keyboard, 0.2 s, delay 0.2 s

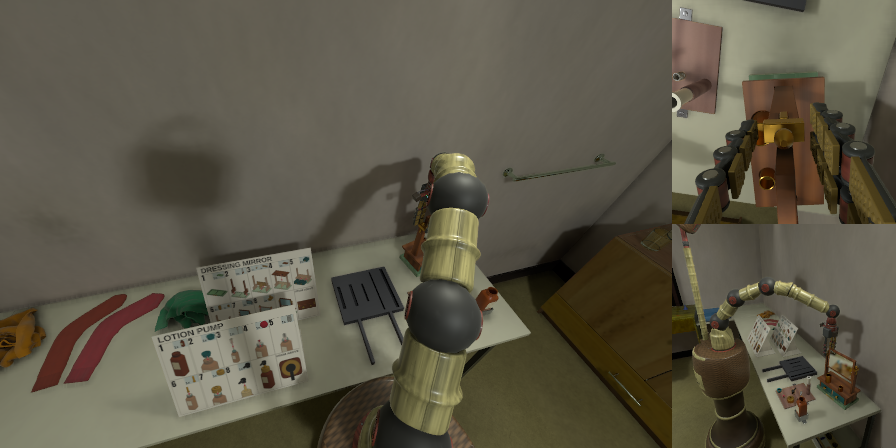R 361 736 780, -1 100 -1, -45 0 89, 46. Base. Head -33 43. Camera 1016, 0 69 73, 100 0 0

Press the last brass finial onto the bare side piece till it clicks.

> r33 s1
